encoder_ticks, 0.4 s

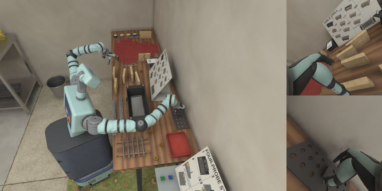R joints 94 54 -55 54 83 -86 66, 762 -337 910, 0 0 -100, 94 -35 0, 33, tips 13 8 105, 13 71 106, 5 36 62. L joints 118 110 -72 118 123 -92 66, 487 353 1052, 0 0 -100, -100 0 0, 81, tips 13 10 103, 18 -89 104, 3 -90 105. Torso joints 122. Base. Camera 83 -995 2026, 33 62 -72, 88 -47 0
3123,2667,1426,2660,2989,1069,2793,33,13,8,105,13,71,106,5,36,62,3392,3297,1230,3393,3450,1000,2797,81,13,10,103,18,-89,104,3,-90,105,122,0,0,2048

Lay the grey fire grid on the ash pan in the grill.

3100,2664,1424,2668,2971,1096,2796,29,13,12,105,13,67,106,5,36,62,3392,3297,1230,3392,3450,1000,2797,81,13,10,103,18,-89,104,3,-90,105,122,0,0,2048
